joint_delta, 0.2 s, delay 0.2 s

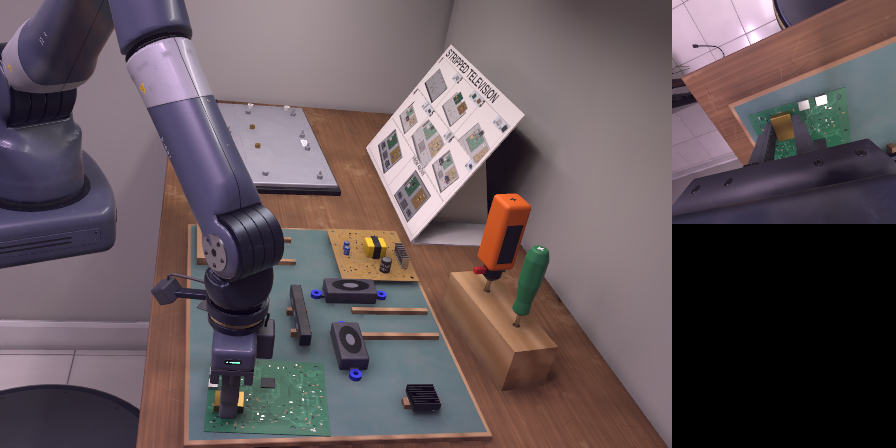R joints 76 54 79 0 47 -50, 182 -485 23, 0 1 -100, 44 90 1, 25. Torso joints 523. Base. Camera -112 -1053 635, 51 71 -48, 85 -51 14

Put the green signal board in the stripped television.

R499489501500510501475
